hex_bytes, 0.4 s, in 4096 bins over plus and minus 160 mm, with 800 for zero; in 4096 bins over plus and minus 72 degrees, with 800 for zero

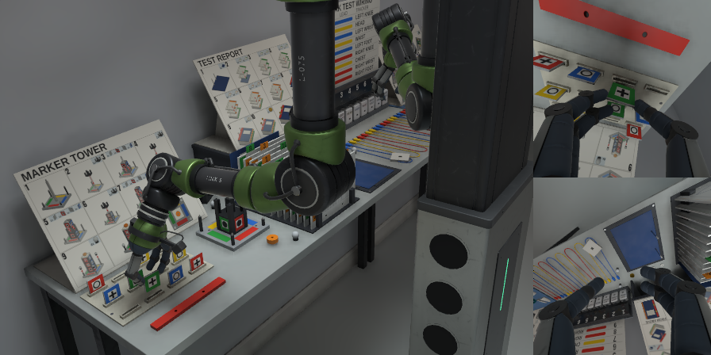R 328 452 1497, -16 95 27, -86 0 -50, 50, tips 0 -34 145, 12 33 146, -12 33 146. L -297 654 944, -19 96 19, -49 7 -87, 30, tips 0 24 145, 12 -27 147, -12 -19 145. Base. Camera 715, -3 43 90, 100 6 0

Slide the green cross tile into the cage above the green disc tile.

8008008008008008009BC80080080080080080080080080075E55D61489382CA22E16800800800800800800800800800800800800
